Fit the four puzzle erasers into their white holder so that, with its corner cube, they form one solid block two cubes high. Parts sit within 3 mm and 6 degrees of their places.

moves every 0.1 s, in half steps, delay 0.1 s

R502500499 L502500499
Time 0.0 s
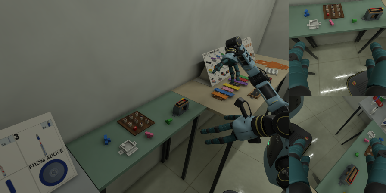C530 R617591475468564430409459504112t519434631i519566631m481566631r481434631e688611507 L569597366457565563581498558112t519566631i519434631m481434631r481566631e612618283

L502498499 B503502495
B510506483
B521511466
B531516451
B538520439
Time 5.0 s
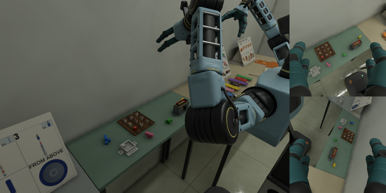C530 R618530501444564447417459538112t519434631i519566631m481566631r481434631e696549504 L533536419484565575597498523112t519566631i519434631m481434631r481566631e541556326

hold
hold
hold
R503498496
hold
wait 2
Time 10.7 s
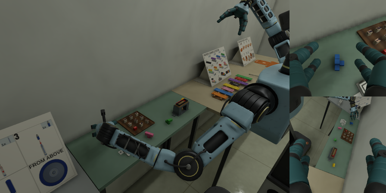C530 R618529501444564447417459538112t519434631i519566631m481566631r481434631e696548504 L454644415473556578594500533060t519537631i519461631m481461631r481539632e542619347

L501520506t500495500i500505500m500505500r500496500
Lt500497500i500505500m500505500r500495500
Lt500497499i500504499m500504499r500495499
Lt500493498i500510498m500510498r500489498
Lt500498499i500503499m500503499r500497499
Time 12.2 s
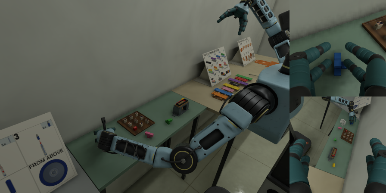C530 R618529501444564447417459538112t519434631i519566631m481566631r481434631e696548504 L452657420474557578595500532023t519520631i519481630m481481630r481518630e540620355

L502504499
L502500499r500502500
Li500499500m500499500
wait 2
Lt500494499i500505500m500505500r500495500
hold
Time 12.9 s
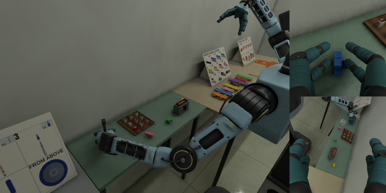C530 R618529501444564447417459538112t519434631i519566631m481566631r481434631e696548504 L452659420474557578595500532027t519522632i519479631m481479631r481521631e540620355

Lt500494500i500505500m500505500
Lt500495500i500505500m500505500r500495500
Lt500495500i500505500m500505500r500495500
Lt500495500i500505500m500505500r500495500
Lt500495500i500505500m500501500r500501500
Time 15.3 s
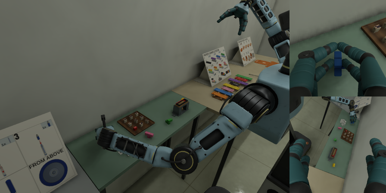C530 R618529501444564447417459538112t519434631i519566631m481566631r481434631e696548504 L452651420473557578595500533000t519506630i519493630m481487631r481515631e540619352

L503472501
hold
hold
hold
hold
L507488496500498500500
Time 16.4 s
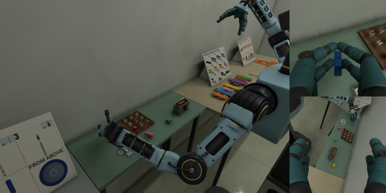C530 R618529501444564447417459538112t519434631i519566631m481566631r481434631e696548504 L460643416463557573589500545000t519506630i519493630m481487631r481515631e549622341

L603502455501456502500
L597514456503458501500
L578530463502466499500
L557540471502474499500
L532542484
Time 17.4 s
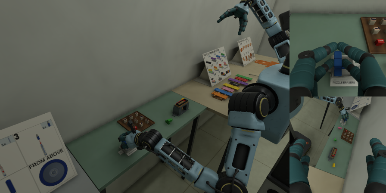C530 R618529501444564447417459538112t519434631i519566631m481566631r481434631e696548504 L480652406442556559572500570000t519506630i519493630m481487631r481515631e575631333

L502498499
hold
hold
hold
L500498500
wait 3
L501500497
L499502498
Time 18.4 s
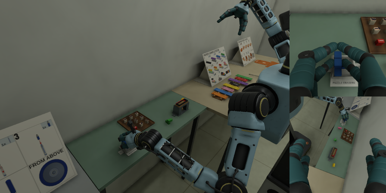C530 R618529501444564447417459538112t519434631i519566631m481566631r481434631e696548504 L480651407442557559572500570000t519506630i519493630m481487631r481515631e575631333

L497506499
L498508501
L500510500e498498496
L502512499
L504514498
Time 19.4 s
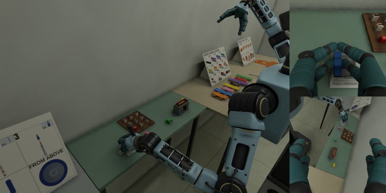C530 R618529501444564447417459538112t519434631i519566631m481566631r481434631e696548504 L479656407442557559572500570000t519506630i519493630m481487631r481515631e575631333

L502504499
hold
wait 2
Lt500499499i500503499r500495498
Lt500504500i500497500m500501499r500499499
Lt500515501i500486501m500491500r500508500
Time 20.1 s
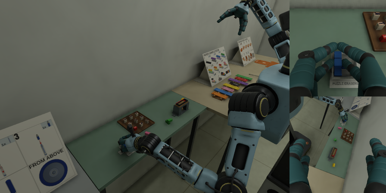C530 R618529501444564447417459538112t519434631i519566631m481566631r481434631e696548504 L479657407442557559572500570000t519507630i519493630m481487631r481515631e575631333

Lt500517501i500480501m500485500r500513500
Lt500518501i500482501m500486500r500513500
Lt500511500
hold
hold
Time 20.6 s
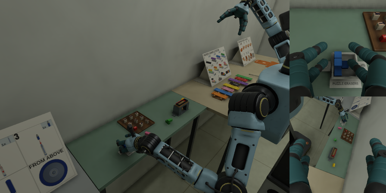C530 R618529501444564447417459538112t519434631i519566631m481566631r481434631e696548504 L479657407442557559572500570040t519529631i519472631m481472631r481529631e575631333

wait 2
L502496499
L502486499
L504474498
L513460507500510500500
L522450518500520500500
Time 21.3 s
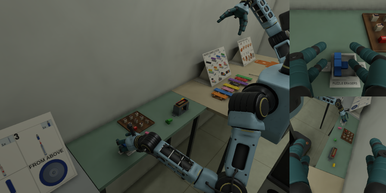C530 R618529501444564447417459538112t519434631i519566631m481566631r481434631e696548504 L480654407443557560572500569041t519529631i519472631m481471631r481529631e575631332

L535452529500532500500
L547460539500542500500
L554470545499548498500
L555474548499550498500
L555478548499550498500
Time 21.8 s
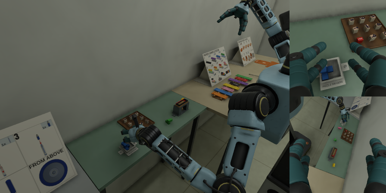C530 R618529501444564447417459538112t519434631i519566631m481566631r481434631e696548504 L489646415462557572588500547041t519529631i519472631m481471631r481529631e569626328

L555482548500550500500
L555484546500550500500
L556486546500552500500
L557488547497552499500
L557488547497552499500
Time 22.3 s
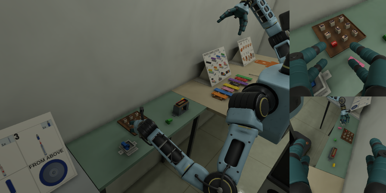C530 R618529501444564447417459538112t519434631i519566631m481566631r481434631e696548504 L501643426489558581599500513041t519529631i519472631m481471631r481529631e561622329

L555490548498550501500
L555490548500550500500
L555492548500550500500
L557492547500550500500
L557494547498550501500
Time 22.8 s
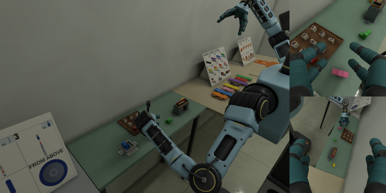C530 R618529501444564447417459538112t519434631i519566631m481566631r481434631e696548504 L513641436518559578597500477041t519529631i519472631m481471631r481529631e551620335

L557496547498550501500
L557496547498550501500
L557496547500550500500
L557498547500550500500
L557498547498550501500
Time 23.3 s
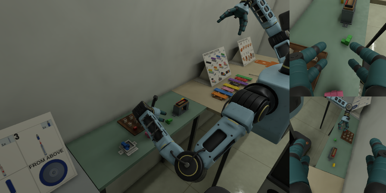C530 R618529501444564447417459538112t519434631i519566631m481566631r481434631e696548504 L525641446544560567583500445041t519529631i519472631m481471631r481529631e543619346

L557500547498550501500
L557502547498548501500
L554504545499544503500
L551508539499540503500
L543520532501530502500
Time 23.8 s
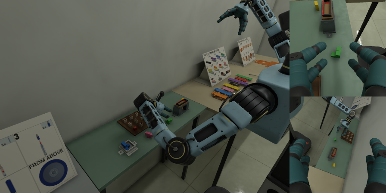C530 R618529501444564447417459538112t519434631i519566631m481566631r481434631e696548504 L536642456563561547560500420041t519529631i519472631m481471631r481529631e538620363

L534532523500520500500
L523534515
L515528508
L508518503
hold
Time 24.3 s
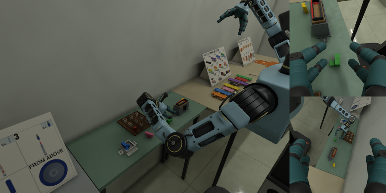C530 R618529501444564447417459538112t519434631i519566631m481566631r481434631e696548504 L541648459567561542553500415041t519529631i519472631m481471631r481529631e540622369

hold
hold
hold
L505510502t500495500i500506500m500505500r500495500
L511522504
L514534506t500495500i500506500m500505500r500495500
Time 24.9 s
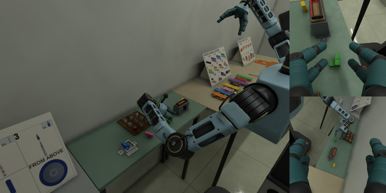C530 R618529501444564447417459538112t519434631i519566631m481566631r481434631e696548504 L542650460567561542553500415034t519525631i519475631m481474631r481526631e540623369

L515540508t500496500m500505500r500495500
L512540505501500502500t500496499i500506498m500505499r500495499
L509536504t500498500i500501500m500502500r500497500
L507526501r500499500
L504518500
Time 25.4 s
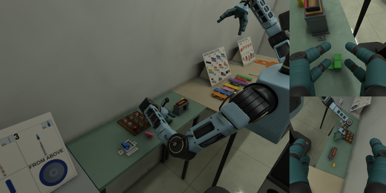C530 R618529501444564447417459538112t519434631i519566631m481566631r481434631e696548504 L544658461567562542552500415026t519521631i519480631m481479631r481521631e542625370

Li500499500
hold
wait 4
L500500496
hold
hold
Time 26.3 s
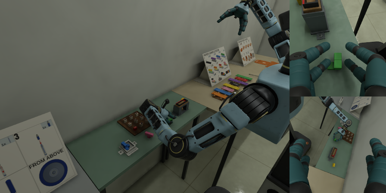C530 R618529501444564447417459538112t519434631i519566631m481566631r481434631e696548504 L544659461567562542553501415027t519521631i519479631m481478631r481521631e543625370

hold
Lt500495500i500505500m500505500r500495500
hold
Lt500495500i500505500
Lt500495500i500505500m500505500r500495500
Lt500495500i500505500m500505500r500495500
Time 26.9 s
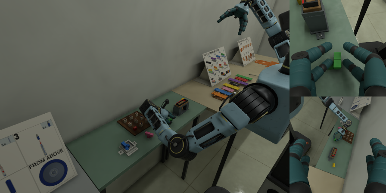C530 R618529501444564447417459538112t519434631i519566631m481566631r481434631e696548504 L544659461567562542553501415017t519516631i519483631m481483631r481517631e543625370

Lt500495500i500505500r500495500
Lt500494500i500505500m500499500r500501500
Lt500495500i500505500m500499500r500501500
Lt500494500i500505500
Li500505500
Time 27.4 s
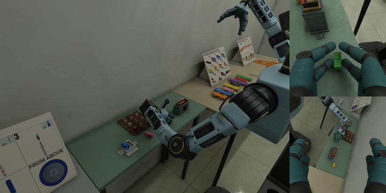C530 R618529501444564447417459538112t519434631i519566631m481566631r481434631e696548504 L544659461567562542553501415001t519508631i519490631m481484631r481515631e543625370

Lt500499500i500503500m500501500r500499500
Lt500496498i500506498m500507498r500492498
hold
hold
Lm500506498
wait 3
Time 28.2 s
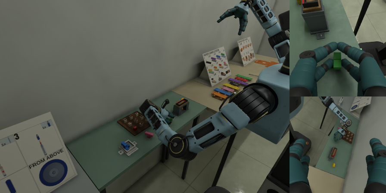C530 R618529501444564447417459538112t519434631i519566631m481566631r481434631e696548504 L544659461567562542553501415000t519505631i519493631m481485631r481513631e543625370

L502498499i500504498
L502492499
L502486499t500497499
L501474497
L501466497i500504498
L501458497
L502456499
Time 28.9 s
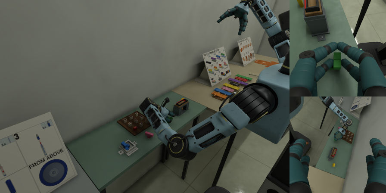C530 R618529501444564447417459538112t519434631i519566631m481566631r481434631e696548504 L544655461567562542553501415000t519505631i519493631m481485631r481513631e542624369

L502460499
L501468497t500498498
L499480498i500504498
L499488498
Lt500498499
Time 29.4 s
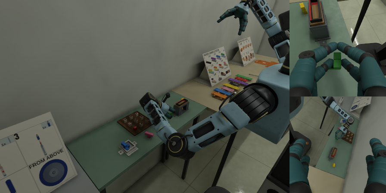C530 R618529501444564447417459538112t519434631i519566631m481566631r481434631e696548504 L544648461567562542553501415000t519506630i519493631m481485631r481513631e540623369

hold
hold
L498492496500496500500
L492486497500492500500
L481480494500480500500
L470480493500470500500
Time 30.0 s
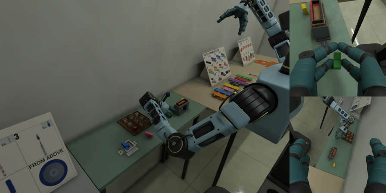C530 R618529501444564447417459538112t519434631i519566631m481566631r481434631e696548504 L543647461565562544555500417000t519506630i519493631m481485631r481513631e540622368

L462480490500462500500i500503498
L456484488500456500500
L453486486500452500500
L452488484500450500500i500503499
L452490484500450500500
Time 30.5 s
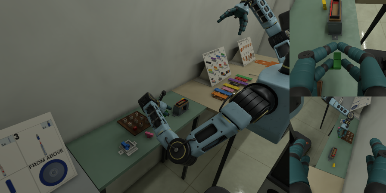C530 R618529501444564447417459538112t519434631i519566631m481566631r481434631e696548504 L534643460550562560577500436000t519506630i519493630m481485631r481513631e541622358

L453490483500450500500
L455492482500452500500
L455492482502452499500
L457494481501452502500
L456494479501450502500
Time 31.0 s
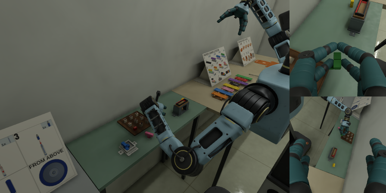C530 R618529501444564447417459538112t519434631i519566631m481566631r481434631e696548504 L524642457526562574594500467000t519506630i519492630m481485631r481513631e544621348

L459494480501450502500
L461494479500450500500
L462496479500450500500
L462496479500450500500
L465496479501450502500
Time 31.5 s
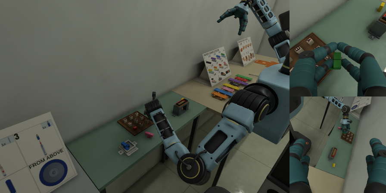C530 R618529501444564447417459538112t519434631i519566631m481566631r481434631e696548504 L514641453498562578600500502000t519506630i519493630m481485631r481513631e548621341

L465496479501450502500
L468498480500450500500
L470498479500450500500
L470498481500450500500
L472498480501450502500
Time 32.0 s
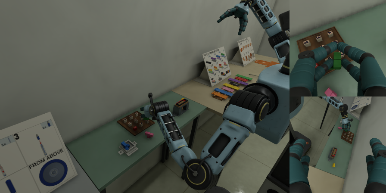C530 R618529501444564447417459538112t519434631i519566631m481566631r481434631e696548504 L507640448471562573593500537000t519506630i519493630m481485631r481513631e554626341

L474498479500450500500
L476500479498450501500
L476500479498450501500e524528535
L477500480498450501500e521526538
L479500479500450500500e521526541
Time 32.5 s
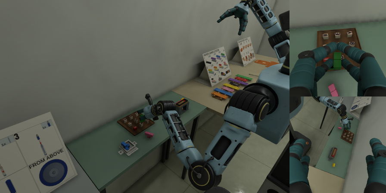C530 R618529501444564447417459538112t519434631i519566631m481566631r481434631e696548504 L500640444447562558574501567000t519506630i519493630m481485631r481513631e560632347

L480502479500450500500
L482502478498450501500
L484502477498450501500
L483502475498450501500
L484502472500450500500
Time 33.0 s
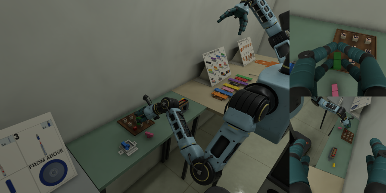C530 R618529501444564447417459538112t519434631i519566631m481566631r481434631e696548504 L495641439430562536546501589000t519506630i519493630m481485631r481513631e564637356

L484504472500450500500e508510547
L485504470500450500500
L484504468498450501500
L484504468498450501500
L485506465497450499500i500504499
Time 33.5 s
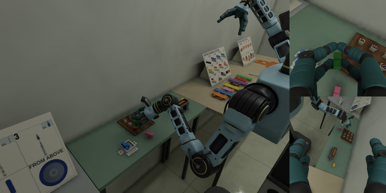C530 R618529501444564447417459538112t519434631i519566631m481566631r481434631e696548504 L491641432422562509512500599000t519506630i519493630m481485631r481513631e566639366

L484506463499450498500
L486506462500450500500e493498544
L485506461500450500500e502498548
L485508461498450501500e514500560
L484508459498450501500e530502572
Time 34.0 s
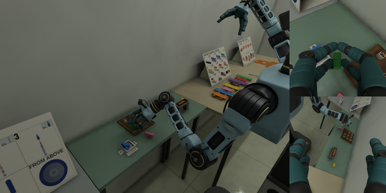C530 R618529501444564447417459538112t519434631i519566631m481566631r481434631e696548504 L488643424424562481476500597000t519506630i519493631m481485631r481513631e566639375

L488512459499452498500e535500579
L490512458499452498500e532494578
L491516460500452500500e525488572
L492520462498456501500e517486565
L494526465498462501500e513486554
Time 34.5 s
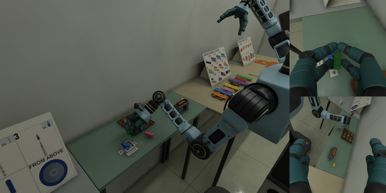C530 R618529501444564447417459538112t519434631i519566631m481566631r481434631e696548504 L485645415435562456444500583000t519506630i519493631m481485631r481513631e572638390

L495530471499470498500
L497528481500480500500i500503498
L499526489
hold
L501510497
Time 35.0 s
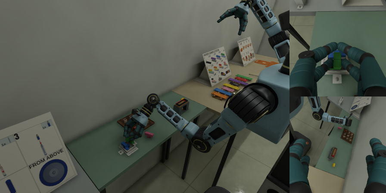C530 R618529501444564447417459538112t519434631i519566631m481566631r481434631e696548504 L484651410443562445431501572000t519506630i519493630m481485631r481513631e573637394

hold
hold
hold
hold
L502502499
L504504498498498501500
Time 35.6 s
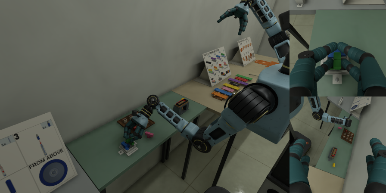C530 R618529501444564447417459538112t519434631i519566631m481566631r481434631e696548504 L484652410443562445431501572000t519506630i519493630m481485631r481513631e573637394

L504508498
L501512497
L501514497
L501514497
L501514497
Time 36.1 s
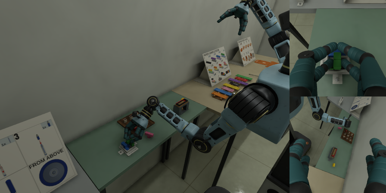C530 R618529501444564447417459538112t519434631i519566631m481566631r481434631e696548504 L485654410444561444430501571000t519506630i519493630m481485631r481513631e574637394

L501514497
L501514497
L501512497
L501508497
hold
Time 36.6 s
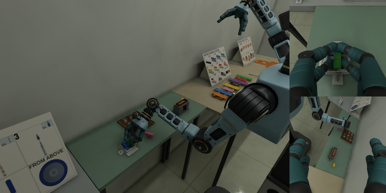C530 R618529501444564447417459538112t519434631i519566631m481566631r481434631e696548504 L485657410444561444430501571000t519506630i519493630m481485631r481513631e574638393

hold
hold
Lt500502500i500499500m500503499r500498499
Lt500517503i500484503m500490501r500511501
Lt500534502i500468502m500475501r500526501
Lt500536500i500464500m500471500r500530500
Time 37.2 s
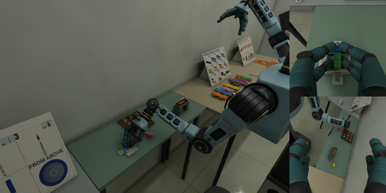C530 R618529501444564447417459538112t519434631i519566631m481566631r481434631e696548504 L485657410444561444430501571025t519521633i519480633m481477632r481522632e574638393

hold
Li500486498
Lt500503499i500495499r500505499
Li500499500
hold
hold
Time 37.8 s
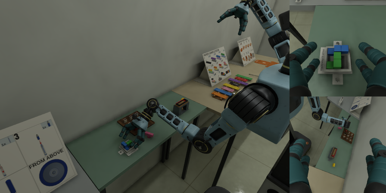C530 R618529501444564447417459538112t519434631i519566631m481566631r481434631e696548504 L485657410444561444430501571074t519545631i519455631m481456631r481545631e574638393

L500492500
L502482499
L501472502500506500500
L502466504500514500500
L500468509500526500500
L500472513500536500500
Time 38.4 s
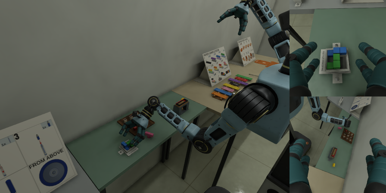C530 R618529501444564447417459538112t519434631i519566631m481566631r481434631e696548504 L485652411440561448435501576074t519545631i519455631m481455631r481545631e575638393

L501478515500544500500
L501484515500546500500
L503486514500548500500
L503488514500548500500
L503488514501548502500e512512449
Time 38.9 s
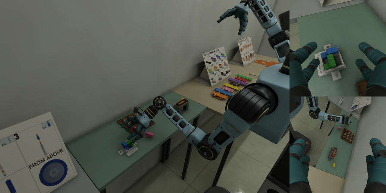C530 R618529501444564447417459538112t519434631i519566631m481566631r481434631e696548504 L485649415427561470463501593074t519545631i519455631m481455631r481545631e580641385

L504490513501548502500e509510446
L504490513503548501500e506510445
L505492511502548499500e504508446
L504492509502548499500
L504492507500548500500
